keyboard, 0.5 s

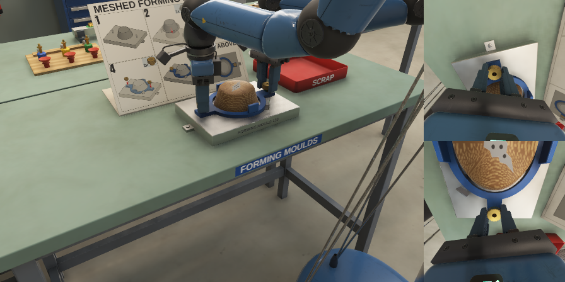R 143 417 910, 0 100 0, -67 0 74, 29. L -31 417 806, 0 100 0, -11 0 99, 28. Base. Camera 478, -1 55 84, 100 2 0

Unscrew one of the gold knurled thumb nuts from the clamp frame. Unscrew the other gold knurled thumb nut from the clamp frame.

R> w1 q54 x29 L> q54 x28
